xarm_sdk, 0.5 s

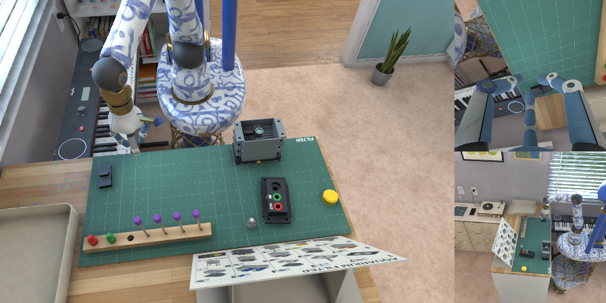R 381 -175 151, 0 0 -100, 69 -73 0, 30, tips 0 -23 146, 20 11 146, -20 11 147. Base. Camera 959 6 873, -59 9 -81, 12 99 2
arm.set_servo_cartesian([381.1, -175.4, 151.2, 179.9, -0.2, 43.4])
arm.set_gripper_position(177)
arm.move_thumb(0.0, -22.9, 146.4)
arm.move_index(19.9, 11.2, 146.3)
arm.move_middle(-19.7, 11.2, 146.7)
base.move(0.0, 0.0, 0.0)

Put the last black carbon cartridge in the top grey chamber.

arm.set_servo_cartesian([392.4, -278.0, 102.3, 179.8, 0.0, 7.6])
arm.set_gripper_position(181)
arm.move_thumb(0.0, -22.6, 146.2)
arm.move_index(20.0, 11.3, 146.2)
arm.move_middle(-19.7, 11.1, 146.6)
base.move(-0.1, 0.2, 0.0)
